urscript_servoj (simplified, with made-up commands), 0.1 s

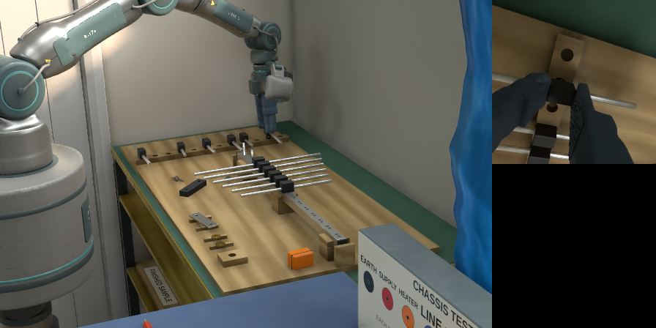R joints -28 62 58 -6 61 -156, 675 321 60, 2 -9 -100, 12 -99 9, 26. Torso joints 147. Base. Camera 177 -1748 707, 19 92 -33, 97 -22 -5
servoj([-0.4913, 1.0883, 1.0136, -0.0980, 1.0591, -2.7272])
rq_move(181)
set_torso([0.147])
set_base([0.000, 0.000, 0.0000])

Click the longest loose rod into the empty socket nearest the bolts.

servoj([-0.4629, 1.0018, 1.0891, -0.0958, 1.0760, -2.6795])
rq_move(205)
set_base([0.000, 0.000, 0.0001])
